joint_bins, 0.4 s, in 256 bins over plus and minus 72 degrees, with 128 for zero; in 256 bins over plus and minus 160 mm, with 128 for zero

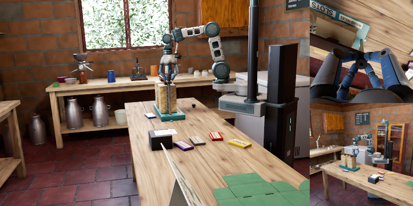R joints -29 -9 5 101 -1 74 -83, 476 293 300, 0 0 -100, -52 85 0, 25, tips 0 -22 157, 22 0 156, 0 22 157, -23 0 157. Torso joints 594. Base. Camera -838 1659 567, 71 -66 -22, -69 -72 -5

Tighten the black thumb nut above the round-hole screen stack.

115 147 127 129 129 128 205 17 128 128 128 128 128 128 128 128 128 128 128 128 128 128 128 128
